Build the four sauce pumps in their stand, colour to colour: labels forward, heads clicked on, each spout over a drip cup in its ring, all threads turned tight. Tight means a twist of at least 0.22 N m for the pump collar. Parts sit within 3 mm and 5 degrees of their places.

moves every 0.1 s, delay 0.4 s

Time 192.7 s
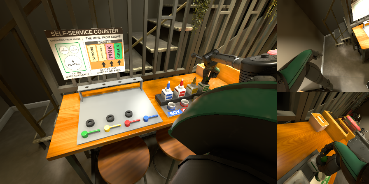C536 R608604427500600501576499565032t510522624i524567625m506571626r490542556l478541551e582540326 L373498219500600500571500430096t515512623i521394624m504394625r487393622l472396602e417502142 E455536

Rt501499500i500502500m500502500
Rt501498500i500502500m500502500
Rt502494500i499507500m500506500r500499502l500499501
Rt503495500i499509500m500504500r501497503l501497503
Rt504498500i499506500r500499506l501498505
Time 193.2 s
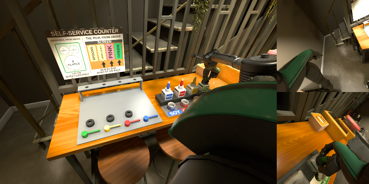C536 R609604426500600501577499564037t509519624i525570625m506573626r490542556l478541551e582540326 L373498219501600500571500430096t515512623i521394624m504394625r487393622l472396602e417502142 E455536

Ri500502500r500499504l500499503
R500497500i500499500r500500503l500500502
R500488500500499500500t501501500r500500502l500500502
R499477499500497500500t501498500i500502500m500502499r500500502
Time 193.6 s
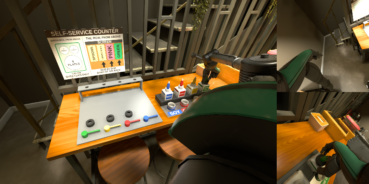C536 R609604427500600501577499564048t512514624i524578625m506578626r490540559l479539553e582540326 L373498219501600500571500430096t515512623i521394624m504394625r487393622l472396602e417502142 E455536

R496464495500494500500r500500502l501500502
R491456489500491500500m500502500r500500502l501500502
R483458479500489500500r500500502
R474469469500488500500l500500501
